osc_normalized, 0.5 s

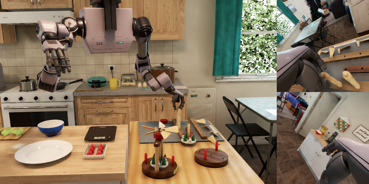R 549 -320 1351, 25 4 -97, 95 16 26, 96, tips 15 -12 123, 26 105 124, 5 106 125, -16 106 122, -40 102 103. L 132 423 1013, 0 0 -100, 18 -98 0, 27, tips 15 -26 124, 22 -68 125, 5 -68 125, -11 -40 66, -27 -38 59. Base. Camera 1594 -406 1485, -91 35 -21, 36 93 -2

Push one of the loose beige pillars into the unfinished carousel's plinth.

[0.000, 0.000, 0.000, 0.000, 0.000, 0.000, -1.00, 0.000, 0.000, 0.000, 0.000, 0.000, 0.000, 0.000, 0.000, 0.000, 0.000, 0.000, 0.000, 0.000, 0.000, 0.000, 0.002, -0.001, -0.236, 0.000, 0.000, 0.000, 0.64, -0.001, -0.038, 0.000, 0.001, 0.028, 0.000, 0.000, 0.024, 0.000, 0.000, 0.000, 0.000, 0.000, 0.000, 0.000, 0.000, 0.000, 0.000]
